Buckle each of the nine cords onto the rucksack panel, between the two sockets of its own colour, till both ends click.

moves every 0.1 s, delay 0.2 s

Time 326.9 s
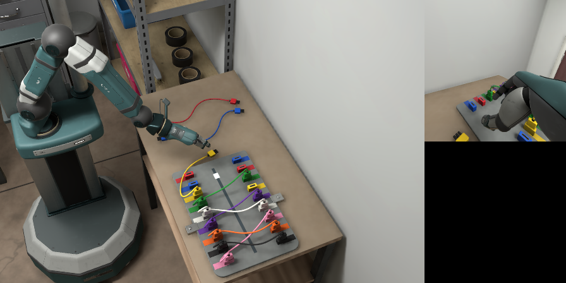C550 R487828524555579528570475433024t515520624i515574625m506544574e384726534

hold
hold
R500506500503502499500 B499500500
R499512500506504498500
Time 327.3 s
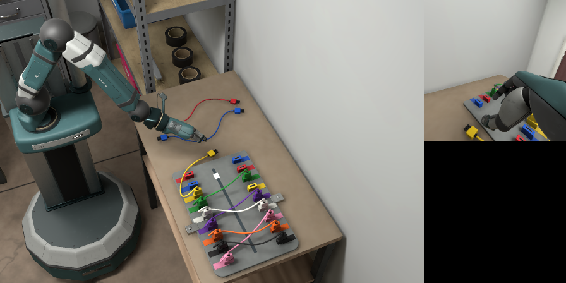C550 R485828528555579528570475433024t515520624i515574625m506544574e381726541

R499520498510506497500
R500527497513508496500
R500530497515509495500
R500531498515509495500
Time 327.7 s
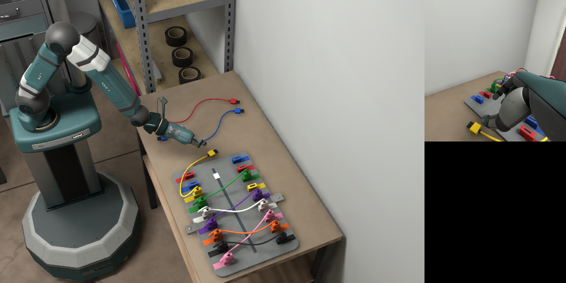C550 R485834528559573533565481426024t515520624i515574625m506544574e385729540

R499529497514508495500
R499526497513507495500
R499521498511506496500
R500515499508504498500
